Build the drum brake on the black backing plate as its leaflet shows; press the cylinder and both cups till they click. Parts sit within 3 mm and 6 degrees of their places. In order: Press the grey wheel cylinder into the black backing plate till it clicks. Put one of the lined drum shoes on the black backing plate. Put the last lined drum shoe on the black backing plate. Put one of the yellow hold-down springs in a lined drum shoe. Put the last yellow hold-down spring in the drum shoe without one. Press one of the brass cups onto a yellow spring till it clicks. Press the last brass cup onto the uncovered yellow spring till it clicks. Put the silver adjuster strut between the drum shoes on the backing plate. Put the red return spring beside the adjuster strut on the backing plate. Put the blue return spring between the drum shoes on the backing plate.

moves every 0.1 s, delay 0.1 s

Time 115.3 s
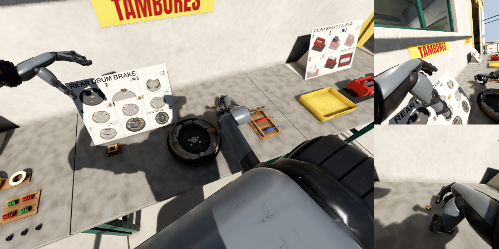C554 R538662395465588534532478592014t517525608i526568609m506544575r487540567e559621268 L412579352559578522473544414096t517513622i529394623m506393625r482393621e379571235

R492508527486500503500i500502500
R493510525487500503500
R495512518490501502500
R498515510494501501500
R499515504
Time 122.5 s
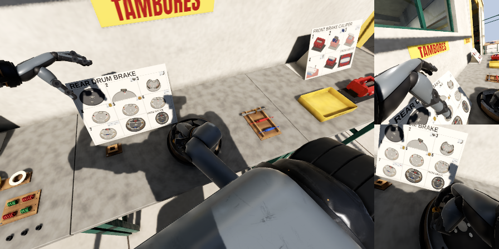C554 R482651336460591490476500597006t517529607i525559610m506544568r487541560e564619248 L412579352559578522473544414096t517513622i529394623m506393625r482393621e379571235

R500507499
R500506499i500495497e504499502
R501508499t501503499e507498503
R501508499t501504499i499494497m500500499r500501499e505499502
Rm500500498
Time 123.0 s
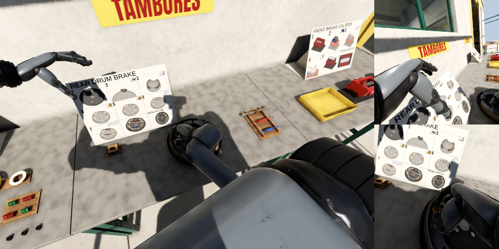C554 R482654337459591490476500597006t517529607i525560609m506544568r487541560e565618249 L412579352559578522473544414096t517513622i529394623m506393625r482393621e379572235

R501507498r500501498
hold
hold
R501504499
R500499499499500500500
R500497499
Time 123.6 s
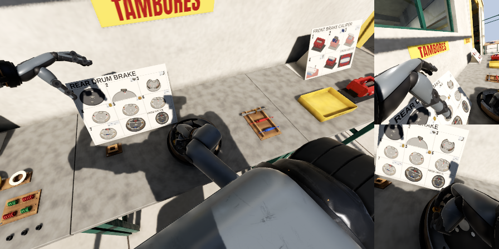C554 R482654337459591489476501597006t517530607i525560609m506544566r487542558e566618250 L412579352559578522473544414096t517513622i529394623m506393625r482393621e379571235

hold
hold
R500498499501500500500t501503499
Rt501501500i500497499
Rt500499500i500500499
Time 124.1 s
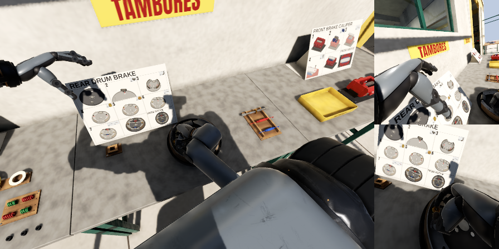C554 R482653336459591489476501597005t517530608i525560610m506544566r487542558e566618249 L412579352559578522473544414096t517513622i529394623m506393625r482393621e379571235

Ri500501500
Rt500498500i500502500
Rt500497500i500503500
Rt500494501i501507500m500500502r500499502
Rt500496500m500500505r500499505
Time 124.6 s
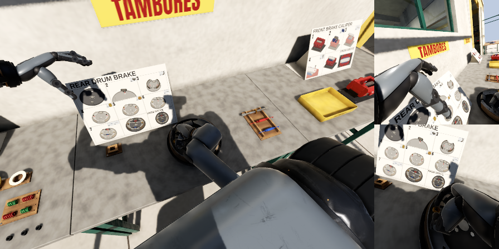C554 R482653336459591490476501597009t518527607i525562610m506544566r487542558e566618249 L412579352559578522473544414096t517513622i529394623m506393625r482393621e379571235

Rt500499500m500500506r500499505
Rm500500506r500499505
Rm500500504r500499504
Ri500500499
Rm500500501
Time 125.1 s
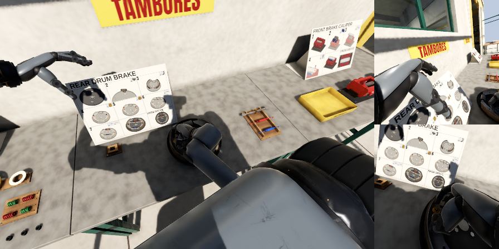C554 R482653336459591490476501597014t518525608i526567609m506544574r487540566e566618249 L412579352559578522473544414096t517513622i529394623m506393625r482393621e379571235

Rm500500501r500500501
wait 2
R500494500
R500484500
R500478500
R500477500
R500480500
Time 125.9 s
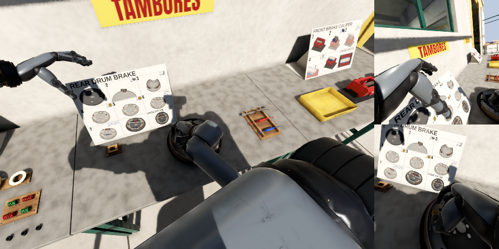C554 R482647336459591490476501597014t518525608i526567609m506544575r487540567e566618250 L412579352559578522473544414096t517513622i529394623m506393625r482393621e379571235

R500484500
R500490500
R500495500
hold
hold
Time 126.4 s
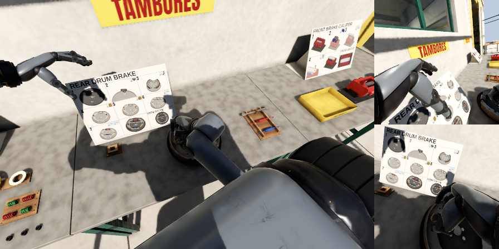C554 R482640336459591490476501597014t518525608i526567609m506544575r487540567e565619252 L412579352559578522473544414096t517513622i529394623m506393625r482393621e379571235

Ri500501501
Rt500497504i500505507m500500505
Rt499486513i501517515m500504523
Rt499473515i502530514m500527542
Rt500467509i503530506m500550541
Ri502517500m500557524
Rm500534507
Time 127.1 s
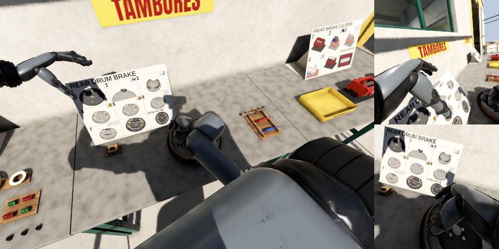C554 R482640336459591490476501597067t516499624i528598625m506568618r487540567e565619252 L412579352559578522473544414096t517513622i529394623m506393625r482393621e379571235

Rt500496499i500503499m500518500
hold
hold
R517499507502499502500t500503501i499493501m500496500
R534499514503498504500t500508502i499487501m500489500
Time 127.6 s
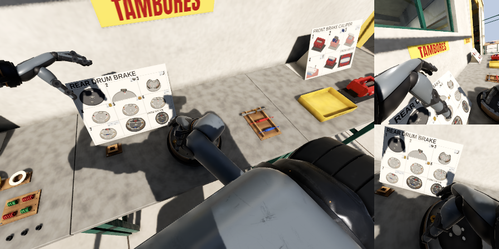C554 R482640336459591490476501597096t517487622i529606623m506607625r487540567e565619252 L412579352559578522473544414096t517513622i529394623m506393625r482393621e379571235

R545498518504498505500t500511502i499485501m500488500
R550498520505498505500t500510501i499488500m500488500
R551498521506497505500t500511500i499488500m500488500
R550498521506497505500t500510499i499488500m500488500
R550498521505498505500t500510500i499488500m500488500
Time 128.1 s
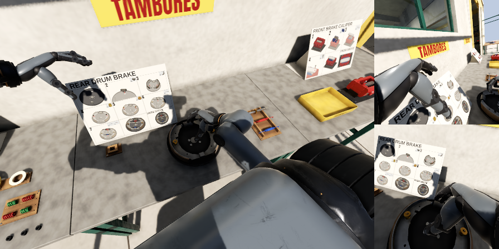C554 R505639346452587495472491596070t517501624i527586625m506590625r487540567e582610250 L412579352559578522473544414096t517513622i529394623m506393625r482393621e379571235

R550499521505498505500t500511500i499488500m500488500
R550500521505498504500t500511500i499493500m500488500
R550501521506499501500t500510500i500495500m500490500
R549503521506500498500t500510500i500497500m500495500
R548506520506501494500t500501500i500497500
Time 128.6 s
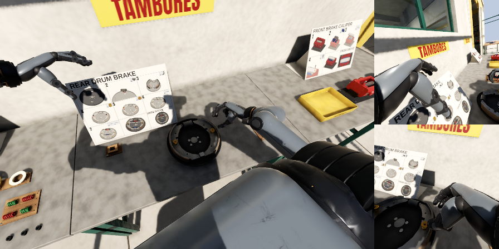C554 R532639358446584501470479593037t517517624i526571625m506571625r487540567e599595253 L412579352559578522473544414096t517513622i529394623m506393625r482393621e379571235

R547509520506501491500t500510498i499493499m500494498r500500498
R547511520506502488500t500503500i500499500m500499500r500501500
R546512520507502487500t500507499i500498499m500497499r500500499
R546512520507502486500t500500501i500503501m500502501r500500501
R545512519506503486500i500502500
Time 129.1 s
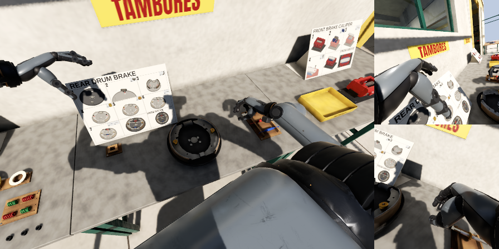C554 R558644369461591513467473591024t517526623i525566624m506567624r487541566e603589257 L412579352559578522473544414096t517513622i529394623m506393625r482393621e379571235

R544512519506503487500
R540511517506502488500i500501500
R535509515506502489500
R528508512505502492500
R521506509503501494500
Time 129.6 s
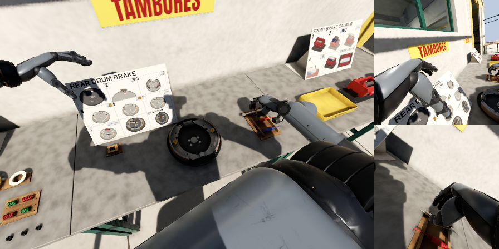C554 R582651379484596524464471589026t517526624i525568625m506568625r487540567e604588262 L412579352559578522473544414096t517513622i529394623m506393625r482393621e379571235

R513503505502501496500
R506501502
hold
hold
hold
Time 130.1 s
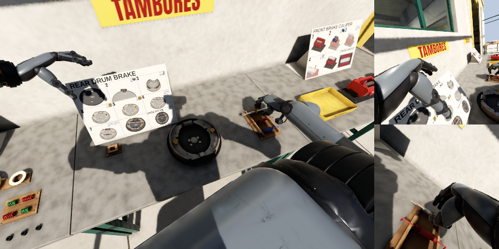C554 R588653382490596528464470588026t517526624i525568625m506568625r487540567e604589263 L412579352559578522473544414096t517513622i529394623m506393625r482393621e379571235

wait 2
R494508506500500499500
R488516512
R488520514
R492521511
R496519507
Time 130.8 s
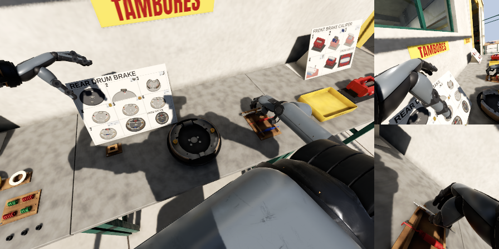C554 R585658386490596528463471588026t517526624i525568625m506568625r487540567e601592268 L412579352559578522473544414096t517513622i529394623m506393625r482393621e379571235

R499514504
hold
R500502500
R499500500500499500500
hold
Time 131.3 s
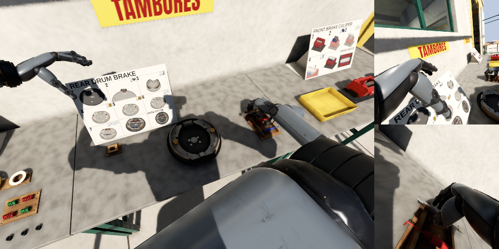C554 R584664389490596528463471588026t517526624i525568625m506568625r487540567e599595271 L412579352559578522473544414096t517513622i529394623m506393625r482393621e379571235

hold
Rt500504500i500497500m500497500
Rt500506500i500495500m500495500
Rt500506500i500495500m500495500
Rt500506500i499495500m500495500
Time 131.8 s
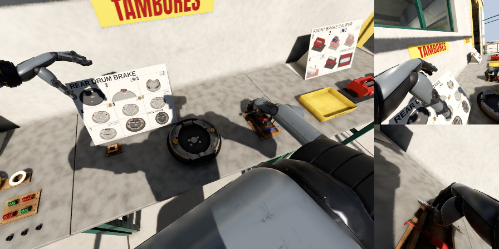C554 R583664389490596528462471588018t517530624i525565625m506564625r487540567e599595272 L412579352559578522473544414096t517513622i529394623m506393625r482393621e379571235

Rt500505500i499495500m500495500
Rt500506500i499494500m500495500
Rt500506500i499494500m500495500
Rt500503499i500498499m500499499
Rt501510496i500495498m500496498r500500499
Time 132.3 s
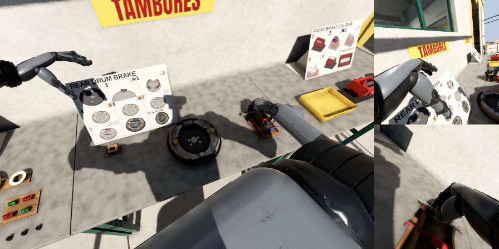C554 R583664389490596528462471588007t517535625i525559626m506559625r487540567e599595272 L412579352559578522473544414096t517513622i529394623m506393625r482393621e379571235

Rt502518493i499492496m500493496r500500497
Rt502522491i499489496m500490495
Rr500500497
Ri499489496r500500497
Rr500500497
Rr500500497
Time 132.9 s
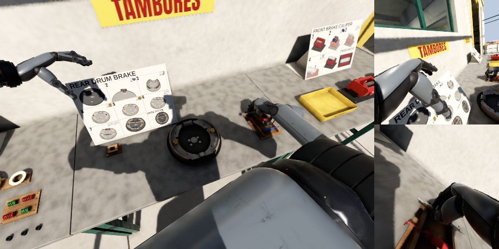C554 R583664388490596528462471588005t517537623i525559625m506558624r487540562e599595272 L412579352559578522473544414096t517513622i529394623m506393625r482393621e379571235

R500498500
R500488500t503520492r500501497
R500476499
R499462499
R494453497r500501499
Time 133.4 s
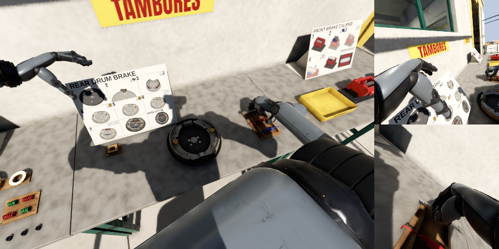C554 R583659388490596528463471588005t517537623i525559625m506558624r487541558e600593270 L412579352559578522473544414096t517513622i529394623m506393625r482393621e379571234

R481457491
R467470484
R457484480
R452495478500500499500
R450500477
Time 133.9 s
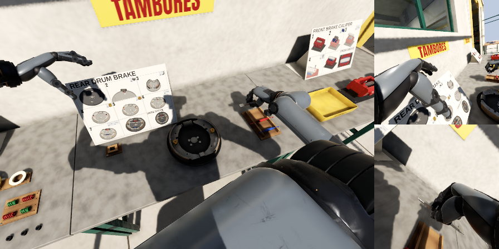C554 R571641383490596528463471588005t517537623i525559625m506558624r487542557e601593262 L412579352559578522473544414096t517513622i529394623m506393625r482393621e379571235

R450500477
R450499477501499500500
R451500477
R451500476
R450500476
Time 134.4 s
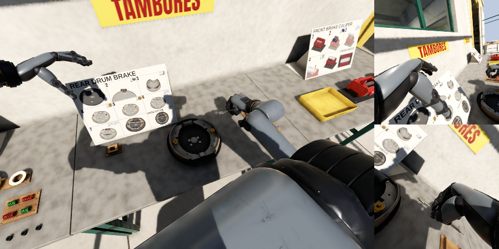C554 R544641370491595529462470588005t517537623i525559625m506558624r487542557e588606252 L412579352559578522473544414096t517513622i529394623m506393625r482393621e379571235

R450500477500500499500
R451501477
R451500477
R450500477e479508494
R451500478500499500500e492504502
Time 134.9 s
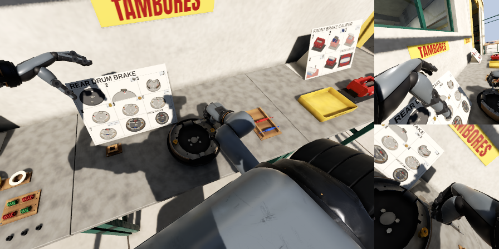C554 R517641358492595529462470588005t517537623i525559625m506558624r487542557e570615244 L412579352559578522473544414096t517513622i529394623m506393625r482393621e379571235

R454503479e497503506
R465514484e498502504
R478525489e495501498
R490527495e496500495
R497524498e502499499
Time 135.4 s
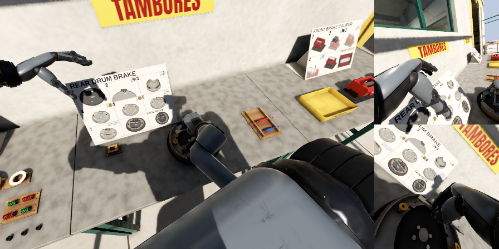C554 R496646348492595529461470587005t517537623i525559625m506558624r487542557e566617245 L412579352559578522473544414096t517513622i529394623m506393625r482393621e379571235

R500515499e505499502
R501507500
hold
hold
hold
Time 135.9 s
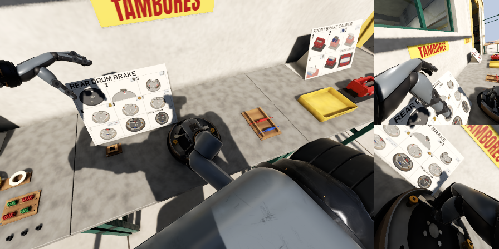C554 R495653347492595529461470587005t517537623i525559625m506558624r487542557e567617245 L412579352559578522473544414096t517513622i529394623m506393625r482393621e379571235

hold
hold
R501501500
R501503501
R500504501
R500504500
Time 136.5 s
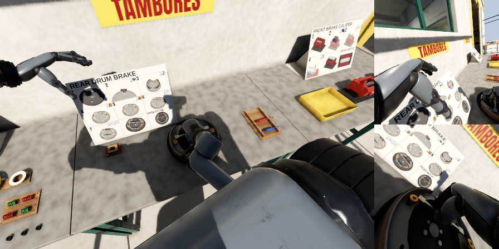C554 R495654348492595529461470587005t517537623i525559625m506558624r487542557e567617245 L412579352559578522473544414096t517513622i529394623m506393625r482393621e379571235

R500505500
R500505500
hold
hold
hold
R501500499
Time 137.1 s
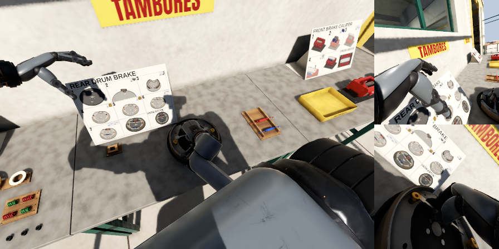C554 R495656348492595529461470587005t517537623i525559625m506558624r487542557e566617245 L412579352559578522473544414096t517513622i529394623m506393625r482393621e379571235

hold
R500500500
hold
hold
Rt502511497i499493498m500495498
Rt500501500i500499500m500499500
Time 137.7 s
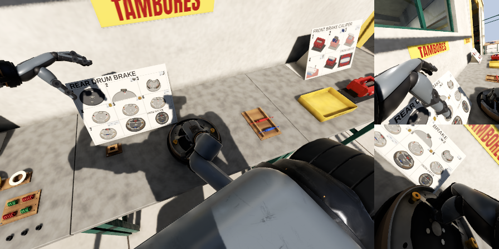C554 R495656348492595529461470587005t517537623i525559625m506558624r487542557e566617245 L412579352559578522473544414096t517513622i529394623m506393625r482393621e379571235

Rt500499500i500501500m500501500
Rt500499500i500502500m500502500
Rt500499499i500502499m500502499
Rt500498500i500503500m500503500
Rt500498500m500502500
Rt500498500i500501500m500501500
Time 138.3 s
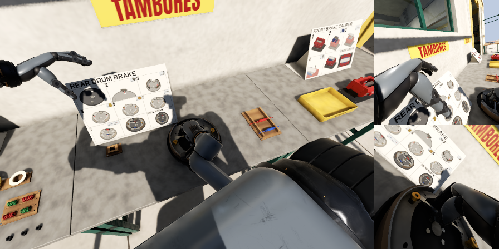C554 R495656348492595529461470587011t517534623i525562624m506561624r487542557e566617245 L412579352559578522473544414096t517513622i529394623m506393625r482393621e379571235

Rt500498500r500499504
Ri500499500r500499505
Rr500499505
Rr500499504
Rt500499500
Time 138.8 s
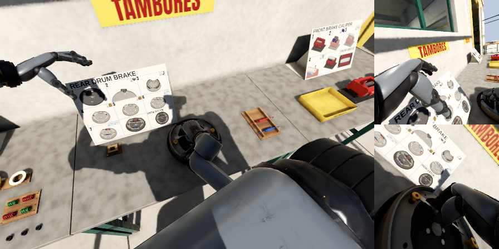C554 R495656348492595529461470587014t517532624i525563625m506562624r487541562e566617245 L412579352559578522473544414096t517513622i529394623m506393625r482393621e379571235

R500492500
R500476500
R505462501499500501500r500500501
R515457503497499503500r500500502
R528465506494499506500
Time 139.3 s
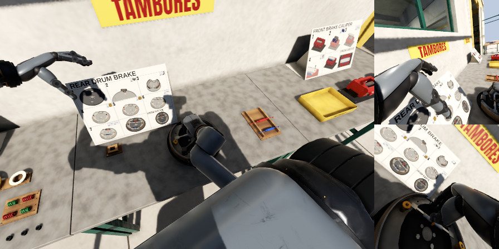C554 R497645348491596528461471587015t517531624i525562625m506562624r487540565e568616246 L412579352559578522473544414096t517513622i529394623m506393625r482393621e379571235

R542481509491498508500
R551493511489497510500r500500501
R554497512489497511500
R554498512489497511500
R552498511488497511500
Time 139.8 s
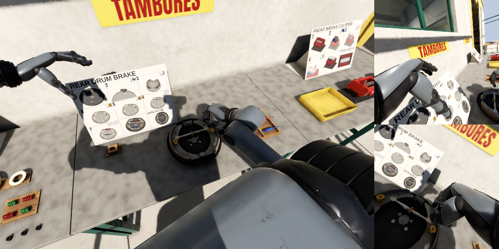C554 R521638353474596510462480590015t517531624i525562625m506562624r487540567e589605251 L412579352559578522473544414096t517513622i529394623m506393625r482393621e379571235

R552500511488498511500
R553501512490498510500
R553503512492499509500
R552506511495499507500
R551509510498499505500
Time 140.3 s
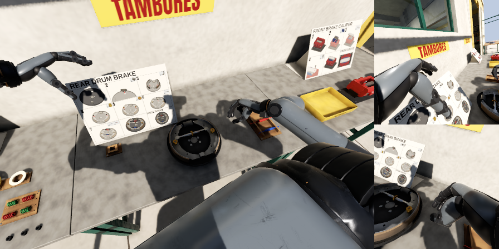C554 R549638359457590492461489592015t517531624i525562625m506562624r487540567e606583257 L412579352559578522473544414096t517513622i529394623m506393625r482393621e379571235

R550512509501500504500
R550515509502500502500
R550516509503500501500
R549516509504500501500
R549516509504501501500
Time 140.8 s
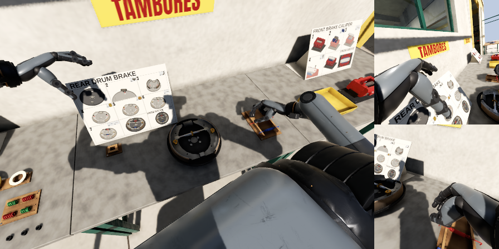C554 R577645364452588495461484591015t517531624i525562625m506562624r487540567e604587259 L412579352559578522473544414096t517513622i529394623m506393625r482393621e379571235

R546515508503501501500
R540513507503500501500
R534511506503500500500
R528509505
R520506504501500500500
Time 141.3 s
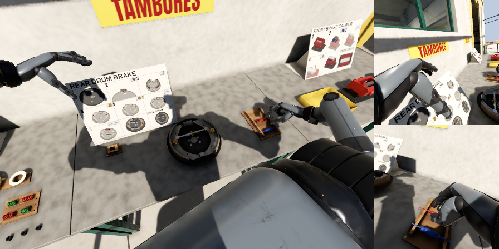C554 R598653368450587501462478590015t517531624i525562625m506562624r487540567e601593269 L412579352559578522473544414096t517513622i529394623m506393625r482393621e379571235

R510503502501500500500
hold
R501500500
hold
hold
hold
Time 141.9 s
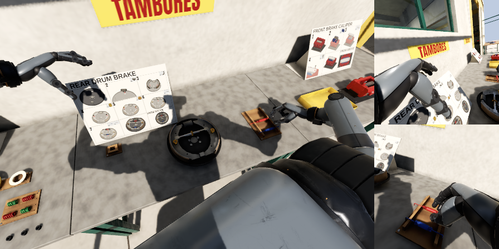C554 R603654369450587501462477590015t517531624i525562625m506562624r487540567e600593273 L412579352559578522473544414096t517513622i529394623m506393625r482393621e379571235

hold
R494501503501502492500t500495500i500505500m500505500
R487503506501503485500t500493500i501507500m500507500
R483504506502503482500e508491481
R483504507502503482500t500497500
R483504507502503482500
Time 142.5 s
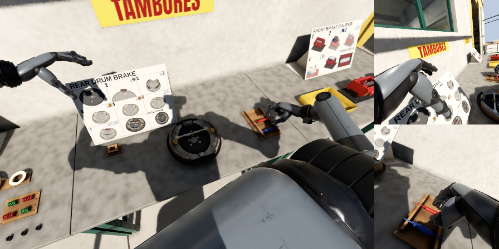C554 R599655371466594504461482591027t517525624i525568625m506568624r487540567e602591268 L412579352559578522473544414096t517513622i529394623m506393625r482393621e379571235

R484505507502503483500
R485510506502503485500
R488515505502502488500
R493516504502501493500
R497515501
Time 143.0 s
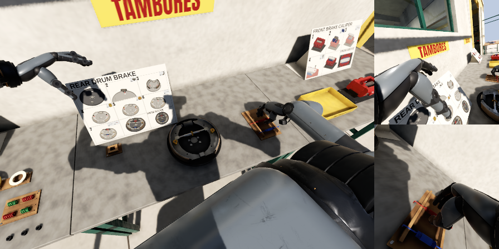C554 R592660375495600508462491592028t517524624i526569625m506569624r487540567e604588265 L412579352559578522473544414096t517513622i529394623m506393625r482393621e379572235

R500510500
hold
hold
hold
Rt500506500i499495500m500496500
hold
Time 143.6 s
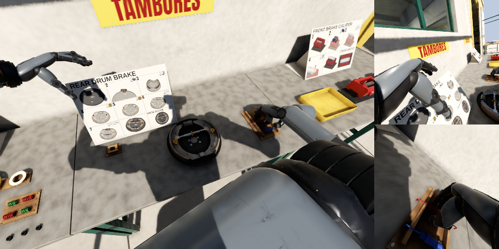C554 R591665375497600509462491592028t517524624i526569625m506569624r487540567e603590266 L412579352559578522473544414096t517513622i529394623m506393625r482393621e379571235

Ri499494500m500496500
Rt500504500i499494500m500495500
Rt500504500i499494500
Rt500504500i499494500m500495500
Rt500504500i499494500m500495500
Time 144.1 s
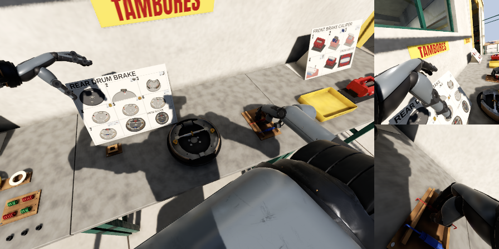C554 R591665375497600509462491592013t517532624i525561625m506562624r487540567e603590266 L412579352559578522473544414096t517513622i529394623m506393625r482393621e379572235

Rt500499500i500499499m500495500
Rt500499500m500495500
Rt501505499i500495499m500499500
Rt501512497i499492499m500498499r500500498
Rt502518495i499490498m500496497r500500497
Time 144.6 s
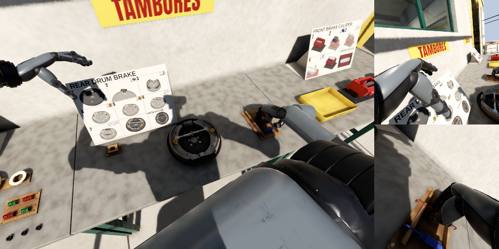C554 R591665375497600509462491592009t517532624i524558625m506557625r487540567e603590266 L412579352559578522473544414096t517513622i529394623m506393625r482393621e379572235

Rt502518494i499489496m500494496
R500494500m500493496r500500497
R500483500i499488496r500500497
R499469500r500500497
R498457499
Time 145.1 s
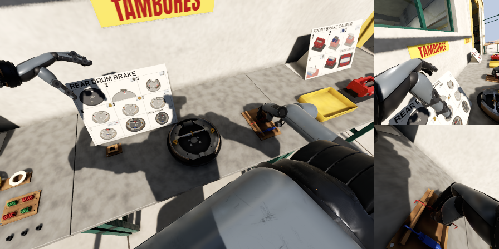C554 R591662375497600509462491592006t516534624i524557626m506558624r487540562e604588265 L412579352559578522473544414096t517513622i529394623m506393625r482393621e379571235

R488456497m500493497r500500497
R472464494
R458477492
R451490490501501500500i499488495r500501498
R448498489
